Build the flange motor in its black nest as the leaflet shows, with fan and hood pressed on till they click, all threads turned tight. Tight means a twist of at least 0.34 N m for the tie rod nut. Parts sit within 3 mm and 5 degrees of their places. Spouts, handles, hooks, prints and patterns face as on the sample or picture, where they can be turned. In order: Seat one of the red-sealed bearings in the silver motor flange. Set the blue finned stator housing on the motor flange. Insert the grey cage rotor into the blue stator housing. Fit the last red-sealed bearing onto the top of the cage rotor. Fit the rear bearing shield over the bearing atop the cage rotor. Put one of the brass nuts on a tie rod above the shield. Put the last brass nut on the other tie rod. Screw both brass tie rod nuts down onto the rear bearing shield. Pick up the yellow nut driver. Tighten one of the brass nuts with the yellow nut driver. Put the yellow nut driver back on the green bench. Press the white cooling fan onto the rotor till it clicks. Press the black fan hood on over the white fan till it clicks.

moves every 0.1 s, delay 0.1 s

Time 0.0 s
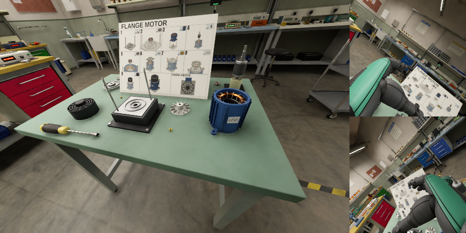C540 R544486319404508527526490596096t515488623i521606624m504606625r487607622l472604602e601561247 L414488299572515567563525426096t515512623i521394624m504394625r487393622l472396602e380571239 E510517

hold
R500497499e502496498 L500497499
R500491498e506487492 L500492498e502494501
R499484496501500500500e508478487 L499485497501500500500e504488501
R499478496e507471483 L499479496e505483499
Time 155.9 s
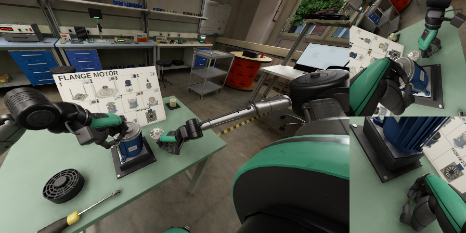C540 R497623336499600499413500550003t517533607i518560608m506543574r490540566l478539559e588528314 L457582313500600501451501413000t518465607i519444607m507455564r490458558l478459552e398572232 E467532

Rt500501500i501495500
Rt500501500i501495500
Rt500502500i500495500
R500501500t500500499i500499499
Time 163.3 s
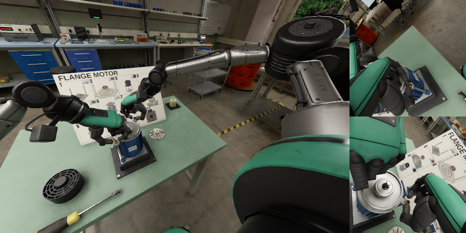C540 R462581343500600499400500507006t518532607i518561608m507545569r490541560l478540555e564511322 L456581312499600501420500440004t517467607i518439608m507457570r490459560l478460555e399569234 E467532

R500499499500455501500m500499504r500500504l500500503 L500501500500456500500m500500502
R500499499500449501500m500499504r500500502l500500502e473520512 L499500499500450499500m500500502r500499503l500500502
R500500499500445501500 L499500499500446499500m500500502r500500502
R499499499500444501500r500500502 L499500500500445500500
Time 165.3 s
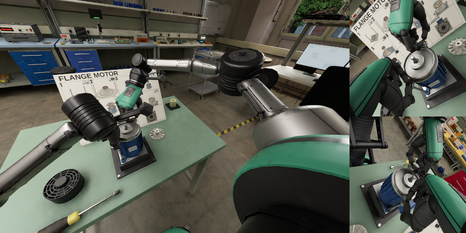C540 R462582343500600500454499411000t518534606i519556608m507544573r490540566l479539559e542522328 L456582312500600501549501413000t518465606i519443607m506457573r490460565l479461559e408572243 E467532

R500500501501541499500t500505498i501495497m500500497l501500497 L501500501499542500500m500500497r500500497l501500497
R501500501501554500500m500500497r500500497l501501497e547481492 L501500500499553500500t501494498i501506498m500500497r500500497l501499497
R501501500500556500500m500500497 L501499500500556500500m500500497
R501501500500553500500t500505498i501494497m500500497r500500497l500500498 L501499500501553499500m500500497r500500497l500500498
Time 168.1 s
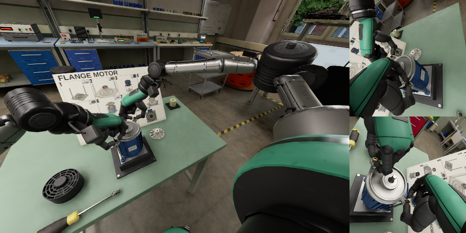C540 R462581343501600500404501471004t517533606i518561608m506544573r490540564l478540558e562519325 L456582312499600501472500404004t517467607i518440607m506457572r490460564l478461558e398570232 E467532

R499499499500445501500m500500501l500500501 L499500499500445500500m500500502r500499502
R499499500500443501500r500500501e447505506 L500500500500444500500
R500500499499453500500t500505500i500495500m500500501r500500501l501499501 L500500500500453501500t500495500i500505501r500500501
R500499499500474500500 L500499500500474501500
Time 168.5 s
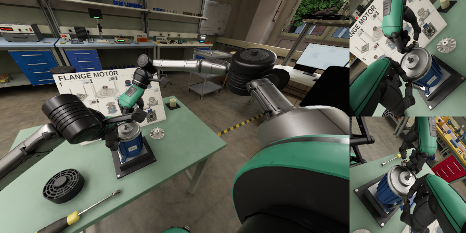C540 R462581343499600500451499413003t517534607i518560608m506543574r490540566l478540559e543522327 L456582312500600501545501411003t517467607i518440608m506457574r490460566l478461559e406571242 E467532

R500500499i500495500 L501499499500491501500i501505500
Rt500498500i501495500 L501500499500500501500t500502499i500504499
R500500499500502499500t501500498i501498498 Lt501499498i501504498r500500499
Rt501503497i501496497m500500498r500501498l500501498 L500500500499503500500t501497497i501506496m500500497r500500497l501500498
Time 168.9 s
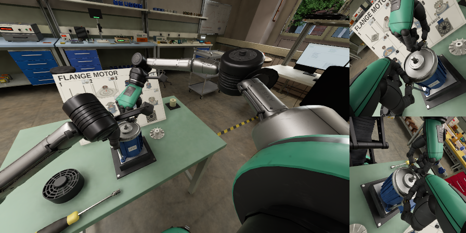C540 R462581343500600500456500410000t517534607i519556609m506543574r490540566l479539559e541522327 L456582312499600502551502414001t517466607i518443609m506457574r490460566l478461559e408571243 E467532

R500500501500513500500t501507496i501495496m500500497r500500497l500500497 L500500500499513500500t501494496i502508495
R501500501501534500500 L501500500500533500500i501507496m500500497r500500497l501500497
R501500500501550499500t501507498i501493497m500500497r500500497l501500498e544483494 L501500499500550500500t500494498i501507497m500500497r500500497e486501483
R501500500500556499500m500500497r500500497l501501498 L500499499500556500500t500494498m500500497r500500497l500500498e476495472
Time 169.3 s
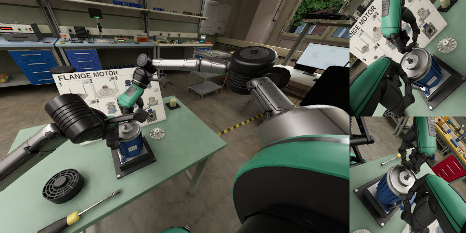C540 R462581343501600501423501436000t517536605i519556608m506543571r490540563l479539556e552518326 L456581312499600500511500401000t518464605i519446607m507457570r490460562l479461556e402571237 E467532

R501501500500555500500m500500497l501501498 L499499500500555499500t500494498m500500497r500500497l500500498
R500501500501550501500t501506498m500500497r500500497l500500498 L498498500501550499500m500500497r500500497l500500498
R500501500500545500500 L499499500501546499500
R500501500500538500500m500500497r500500497l500500498 L499499501500538499500t500494497i501506497m500500497r500499497l500499498
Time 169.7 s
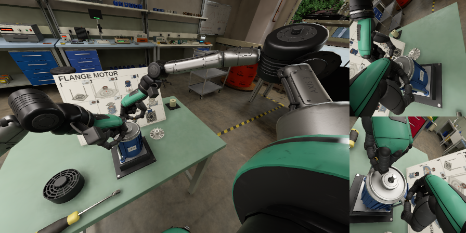C540 R462582344500600500400500504000t517536606i519556609m506544567r491540560l479540554e561505320 L457582312498600501441500419000t518462605i519448607m507457567r490460559l479460554e396568232 E467532

R499501500500531500500 L498498502500531499500
R500501500501527500500m500500497r500501498l500501498e477461478 L498498502500527499500
R500501500501526499500e484477485 L499498502500525499500t499494498i501506497m500499498r499499499l500499499
R500501500500527499500e491491494 L499498502500526499500
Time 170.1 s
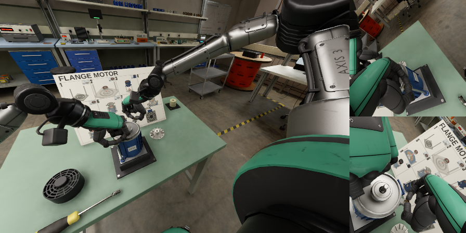C540 R462581344500600500410500544000t517536606i519556609m506544564r491541557l479541552e554491313 L457582312499600501414500449000t520461605i519449607m507456564r490459557l478459552e398567235 E467532

R500501500500530499500i501493495m500501499r499501499l500501499e494499500 L499498502500530500500
R500501500501533499500e492502503 L500499502500534500500t498493497i501506496m500499499r500499499l500499499
R500501501501532500500t501504498i501494496e492507506 L500499502500532500500
R499501501501520500500t500501500i500498499r501500500e496509507 L500499502500520500500t498497498i501502497m500500502r500500501l501501501
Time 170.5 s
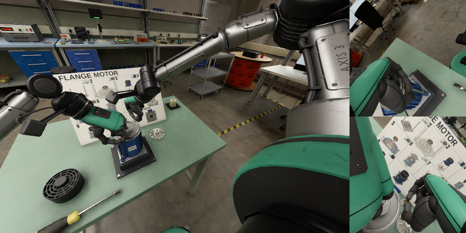C540 R463581344500600499438501579000t517536606i518556609m506544563r490541556l478541551e552491314 L457582312499600502400499492000t520460605i519450608m507455563r490458556l478458551e402564242 E467532

Rt500499500i500501500m500499501l500499501 L501499503t498503500i500495499m500501507r500501504l501502505
R499501500500499500500t500499500e504507505 L501499503499500500500t497507502i499490500m500500507r500502508
R500501500500494500500t501497500i500502500e509512507 L500498502500495500500t497508502i499490500m499501509r500501505
R500500500500482500500t501497501i500503500e520521511 L500500502500482500500t496508502m499500506
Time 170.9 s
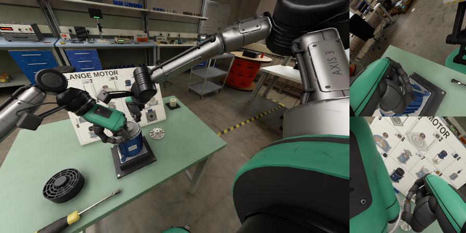C540 R462581343500600499440500580001t517534606i518557609m506543564r491541557l478541552e554495316 L457581312499600502400499495001t520465606i519441608m507456570r490460563l479460556e403564243 E467532

R500500501500469500500t500498500 L499501502500469500500m500500502r500500502l500500502
R500500501500463500500t500500501i500503500m500500501r500499501e523523508 L499500501500463499500t498502500m500500501
R499500499500463500500t500501500m500500505r499499502l501499504 L500500499500463499500t500499500r500500502
R499499499500464501500m500500506r499499506l501499503 L499500500500464500500r500500502l500500501
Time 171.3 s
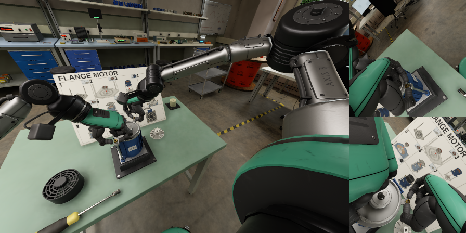C540 R462582343501600499410501543004t517533606i518561609m506543565r491540558l478540553e562505319 L456582312499600501414500449006t517469607i519439608m506456574r490460565l478460558e398567235 E467532

R499499500500464501500m500500506r499499505 L499499500500464500500l500500501
R500500500500462501500i499500499m500500505l500500502 L500500500500462500500
R500500499500459500500r500500502 L500500500500460500500
R500500499500456500500i500500499r500500502l500500502 L499500500500457500500l501501501
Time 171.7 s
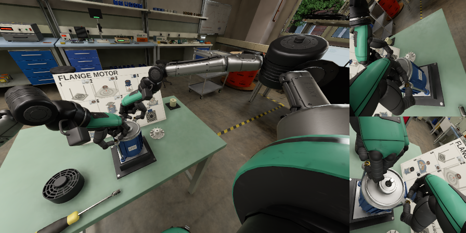C540 R462581343501600500400501490004t517533606i518561608m506543572r490540563l478540556e564517324 L456582313499600501454500411005t517468607i519439608m506457574r490460566l478460559e396568231 E467532

R500500499499450500500m500500501r500500502l500500502e471514510 L499500499500452500500
R500500499499446501500m500500501r500500502 L500500499501447500500i499500500
R499499499500444502500m500500501l500500502e451508507 L500500499501444500500
R500500499500450501500m500501501r500501501e453503502 L500500499500450500500
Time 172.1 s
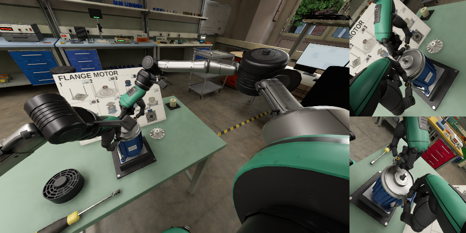C540 R462582343500600500434500425004t517533606i518561607m506543573r490540565l478539558e549522327 L456582312500600501526501404005t517467607i518439608m506457574r490460566l479461560e402569238 E467532

R500499499500470500500 L500499500500470500500
Rl501500501
hold
L500500499499500501500
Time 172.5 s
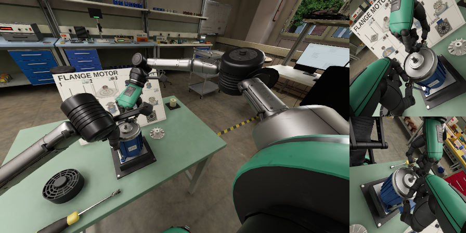C540 R462581343500600500456499410004t517533606i518561607m506544574r490540566l479539559e541522327 L456582312500600502551501414005t517467607i518439608m506457574r490460566l479461560e406569243 E467532

R500500500
hold
Ri500497500 Lt500496499i500504500
R500500500500499500500i500495500 L501500500500499500500i501505500
R500500500500498500500 Lt501496500
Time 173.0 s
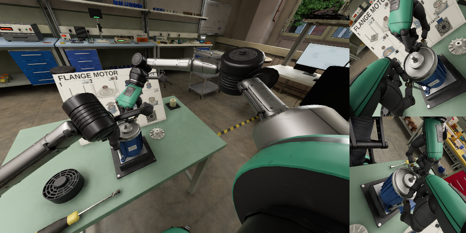C540 R462582343500600500456500410004t517533606i518560608m506544574r490540566l479539560e541522327 L456582312499600501551501414002t517466606i518440608m506457574r490460566l479461560e407569243 E467532

R500500500500499500500i500495500 Li500499500
R500500500500501500500i500495500 L500500499500502500500t500500501
R501499499500503500500 Lt500501499i500503499
R501499499500509500500t500501500i500499499 L500500500500509500500t500498497i501507497m500500497r500500497l500500498
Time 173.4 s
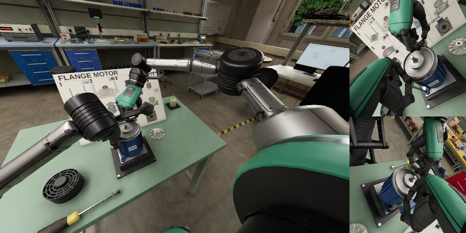C540 R462582343500600500456500410001t517533606i519555608m506544574r490540566l479539560e541522327 L456582312499600501550501414000t518464607i518440608m506456574r490460566l479461560e406569243 E467532

R500500501501529500500t501504498i501497497m500500499r500500499l500500499 L500500501500529500500t501496496i502509496
R500501501501547499500t501507497i501495496m500500497r500500497l500500497 L501500500499547500500m500500497r500500497l501500497
R501500500500556500500i501494496 L501499499500556500500t501495498m500500497r500500497l501499497
R500500500500556500500i501493496m500500497r500500497e538474487 L500498499500556499500t500495498i500505498m500500497r500500497
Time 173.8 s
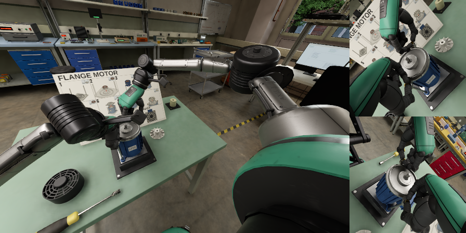C540 R462582343501600501426501432000t518535605i519555608m506544573r490540565l479539558e551519327 L456582312499600500516500401000t518463605i520445607m506457571r490460563l479461557e401569237 E467532

R500499500500551500500t501506498m500500497r500500497l501501498 L500498499500551499500m500500497r500500497l500500498
R500499500500546500500m500500497l501501498 L500498500501546499500t500495498m500500497r500500497l500500498
R500500499501539501500m500500497r500500497l501501498 L500498500501540499500
R500500499501532500500m500500497r500500497l500500498 L499498500501532499500t500494498i501506498m500500497r500499497l500499498
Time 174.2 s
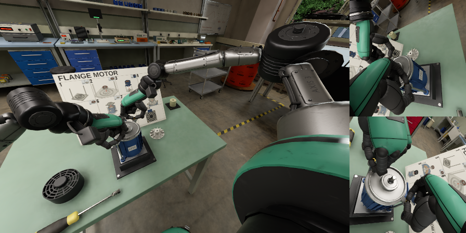C540 R462582343501600499400501501000t517535605i519555608m506544569r490540561l479540555e561507321 L456582312498600500444499417000t518462605i519446607m506456567r490460560l479460554e396567231 E467532

R500500500501527500500 L500498501500526499500
R501500501501525499500m500500497r500501497l500500498e480469482 L500498501500524499500
R501500501500524499500e491488492 L499499501500525500500i501506497m500499498r499499499l500499499
R501500501500528499500e496498499 L500499501500528500500t499494497i501506497
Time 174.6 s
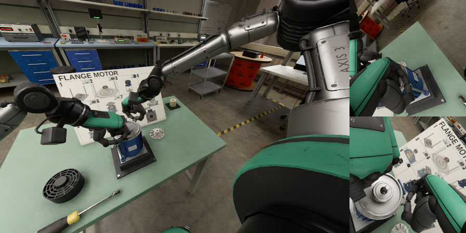C540 R462582343501600499411501545000t517536606i519555607m507544565r490541558l479540553e554490313 L457582312500600501413500450000t519461605i519447608m506456564r490459557l479459552e398566236 E467532

R502499502501532500500m500501498r499501499l500501499e495502502 L500498502500532500500
R501499502501534500500i501494497e494505505 L500498502500534500500i501506497r500499499l500499499
R501499502501526500500t500502499i500497499m500500499e495507506 L501498502500525500500t499496498i501504497m500500501r500499500l501500500
Rt500499500i500501500m500499501r501499500l500499501e501508506 L501498502500511500500t499501500i500498499m500500502r500500503l501502502
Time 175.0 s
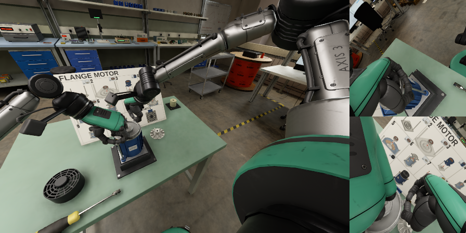C540 R462582343501600499439501579000t518537606i519554607m507545563r490542556l478541552e551492314 L457582312499600501400499493000t519460605i519449608m506455563r490458556l478458551e403563243 E467532

R501499501500502500500 L501499502500502500500t498506501i499492500m500501507r500503506l501502506
R502499501500498500500t500498500i500502500e508508505 L501498502500498500500t498507501i499491500m500501510r500501508l500501504
R501500501499487501500t500498499i500502499e518519510 L501499502500488500500t498507501i499492500l500501503
R500500501499473501500t500497500i500502499e527524511 L500500502500473500500t497505501i499496500m500500505l500500502
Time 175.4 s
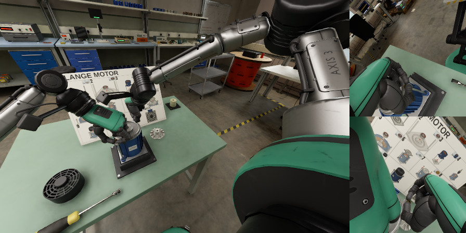C540 R462582343501600500442500582000t518535606i519556608m507544564r491541557l478540552e553494316 L457582312500600502400500497000t519464606i519442608m506457569r490460562l479460556e403563243 E467532

R500500500499464500500i500502499 L500500501500464500500i500499500r500500502
R500499499500462500500 L499499500500463500500t499500500l500500502
R499499498500463501500i499503500m500500502r500500502l501500501 L499500499500464500500t501499500
R499500499499464501500t499501500i499502501m500500506r499501504l500500502 L499500500500465499500t501498500
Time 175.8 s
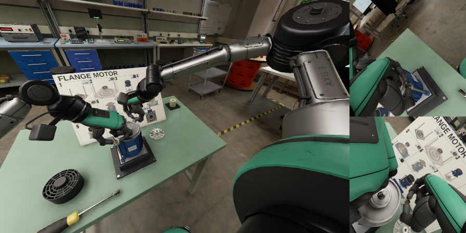C540 R462582343501600500409501542004t518532606i519558607m507544564r491541557l478540552e563506320 L456582313499600501415500448006t517468607i518439608m506457574r490460566l478460558e397566234 E467532

R499500500499463501500m500499507r499499505l501498503 L500500500500463499500l501500501
R500500500500461501500i500501501m500500506r499499503l500499505 L500500500500461500500
R500500499500458501500m500500505r500500502 L500500500500459500500
R500500499500453501500m500500502r500500502e478520511 L499500500500454500500
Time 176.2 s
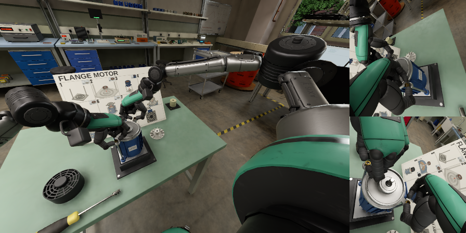C540 R462582343501600500401501489004t517533606i518561608m507543571r490540562l479539557e563518324 L456582312499600501455500411004t517467607i518439608m506457574r490460566l479461559e395567231 E467532

R500499499500447501500m500500502r500500502l501500502 L499500499500448500500
R499499499500444501500r500500502e454510508 L499500499500444500500
R499500499499444501500t500501501i500498500r500500503 L500500500500445500500i500501501
R500500498500461500500t500505500i500495500 L501499500500461501500t500496499i500505500e520497526
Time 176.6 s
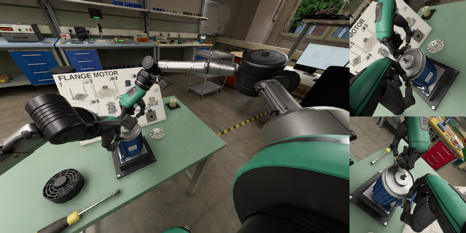C540 R462582343500600500428500430004t517533606i518561608m507543573r490540564l479539559e551522327 L456582312500600501519501402004t517467607i518439608m506457574r490460566l479461559e400568237 E467532

R500500499500482500500e479497499 L501500499500482501500t500496500
Rt500499500i500495500 Li500505500e499492505
R500500499501501499500t500498500i500499500 Lt500502500i500501500
R500501499t501502498i501498498r500500499 L500500499499502500500t501500498i501503498m500500499r500500499l500500499e495493500
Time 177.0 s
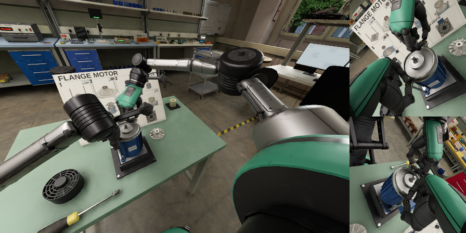C540 R462582343499600499458499409001t517534607i519556608m507543574r490540566l479539559e541522327 L456582312500600501552502415000t517464607i518442609m506457574r490460566l479461559e404565243 E467532

R500500500501504499500t501505498i501498498m500500498r500500497l500500498 L500499499499505500500t500497497i501506496m500500497r500500497l500500497
R500500500501521500500t501504498i501497498m500500497 L500500500500521500500t501494497i502507496
R501501500501542499500t500504499m500500497r500500497l500500497 L501500500500542500500t500496498m500500497r500500497
R501500500500553499500i500496499m500500497r500500497 L501500499500554500500t501494498i501507497m500500497r500500497l501499498
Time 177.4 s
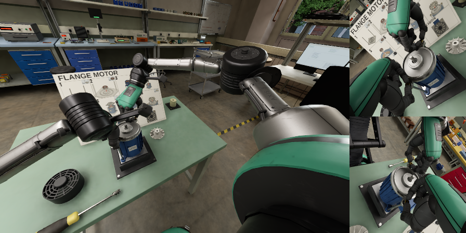C540 R462582343500600500439500421000t518534606i519556607m507543572r490540563l479539558e549520327 L456582312500600501532501405000t517464605i519443608m506457571r490460564l479460557e399564238 E467532

R500500500500556500500t500505498i500495498m500500497r500500497l501501498 L501499499500556500500m500500497l501499498
R500501500500553501500t501506498m500500497r500500497l501501498 L501499500500553500500m500500497r500500497l501499498
R501501500501548501500t501507497i501494497m500500497l501501498 L501499500501548499500m500500497r500500497l500500498
R500501500501543500500m500500497r500501497l500500498e498454480 L501499500501542499500m500500497l500500498
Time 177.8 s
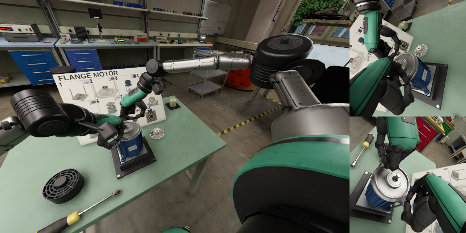C540 R462582343500600500401500486000t517535606i519555607m507543568r490540560l479540555e562509322 L456582313498600500456499410000t517463605i518444608m507457568r490460560l479459554e393563231 E467532

R500501499500534500500 L500499500501534499500m500500497r500499497l500500498
R501501500500528500500m500500497l500500498 L500499500500528500500
R501501500500525499500e477464479 L500499501500525500500t501493497i501507496m500499498l500499498
R501501500501524498500m500501498r499501499l500501498e485480488 L500499500500524500500
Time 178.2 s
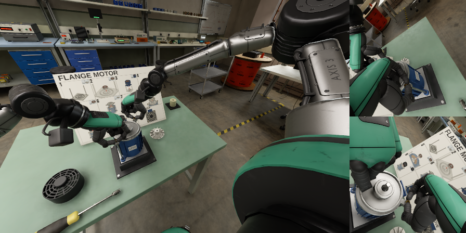C540 R462581343499600499406500534000t516535606i519555608m507543565r490541558l479540553e555491313 L457582312499600501420500441000t518464606i519445608m507457564r490459557l479459552e395563234 E467532

R501501500501526498500e493493496 L501499500500526500500r500499499
R502501500501530499500e494500501 L501499501500530500500
R501501500501534499500t502507497m500501499r500501499l500501499e493504504 L501498501500533500500
R501501501501531500500t501504498i501495498l500501500e492508507 L501498501500530501500t499496498i501504498
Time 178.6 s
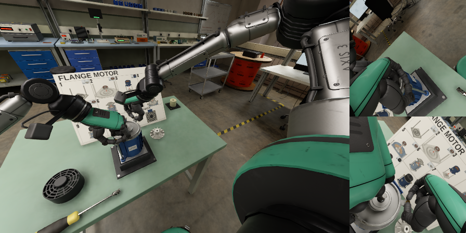C540 R462581343500600499427501568000t517535606i519556608m507544563r490542557l478541551e552491313 L457582312500600501403500477000t519462605i519447608m507456563r490458556l478458551e399561240 E467532

R501501500501517500500t500501500i500499500m500499500l500500501e497508507 L501498501500517501500t499499500i500501500
Rt500499500i500501500m500499501r500499501l500499501e501508506 Lt499501500i500499500
R500501500500498499500t500498500 L500499501500498501500t499502500i500498500
R500501501500492499500t500497501i500502500e510513507 L500499501500492501500t499502499i500497499
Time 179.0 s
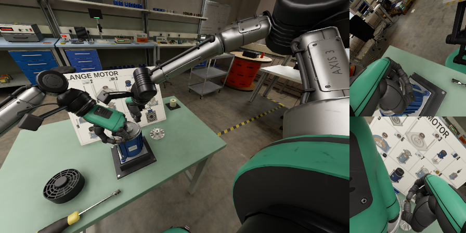C540 R462582343500600499443500582000t517535606i518556608m507544563r490542557l478541552e552493315 L457582312500600501400500499000t520463606i519446608m507456563r490458556l478458551e401560243 E467532

R500500501500479500500t500497500i500502500e522523511 L499499501500479500500t499503500i500497499
R500500500500468500500t500499500 L499500501500467500500t499504500i499497500
R500499500500463501500i499503500m500500503r500500502l501500501 L499499500500462500500
R499500499500463501500t501501500m500500506r500499504l500500503 L499500499500463500500i499497500m500500502r500501502l500501501
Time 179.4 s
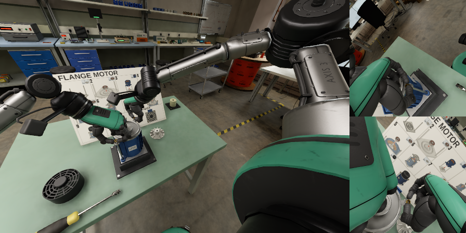C540 R462582343501600499423501564004t516532606i518559608m507544563r490541557l478541552e559500318 L457582312499600501404500471002t519466606i519443607m507456563r490458556l478458551e397561238 E467532

R499499500500464501500m500499507l501499503 L499500500500465500500t499499500i500497500m500501505r500500503l500501504e489498485
R500500500500464500500m499500506l501498504 L500501500500465500500m500501507r500501503l500501503
R500500500500461500500m499500504r500500502l501498503 L499500500500462500500t499499500m500501507r500501506l501502506
R500500499500459501500r500500502 L499500500500459500500t499500500m500500506l500500503
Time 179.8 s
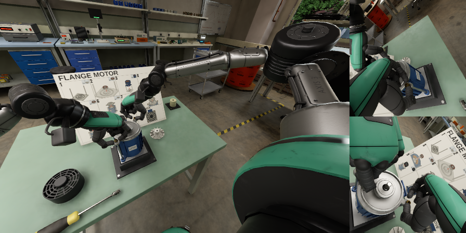C540 R462582343501600500400501510004t517533606i518561608m506543571r490540561l479539556e564514323 L456582312499600501437500422003t518467606i518440608m507457569r490459560l478460554e392561231 E467532

R500500499499455501500m500500501r500500502l500500502 L499500500500456500500l500500503
R500500499499449501500r500500502e470515510 L500500500500450500500r500500502l500500502
R499499499500445501500m500500501r500500502 L500500499500445500500r500500502
R499499499500443501500r500500502l500501501e450506505 L500500499501443500500
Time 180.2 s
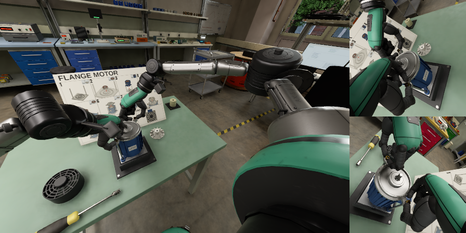C540 R462582343500600500417500445004t518533606i518561608m506543572r490540564l478539558e553521327 L456582312499600500500500400003t518467606i518440607m507457574r491460564l478460558e396562236 E467532

R500500498500453500500 L500500499501454500500l500500501
R500500498500475500500e474498499 L500499499500475500500
hold
hold
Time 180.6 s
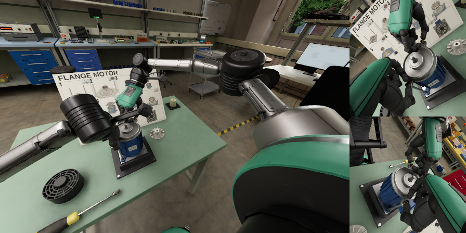C540 R462582343499600499456499410004t518533606i518561608m506543573r490540565l478539559e541522327 L456582312500600502551501414004t518467606i518439608m507457574r491460566l478461559e403562243 E467532

hold
hold
R500501500500499500500t500500501i500498500m500500501l501500501 L500500500500499501500t500498500i500502500
R500501500500498500500i501495500 Lt500495500i500505500
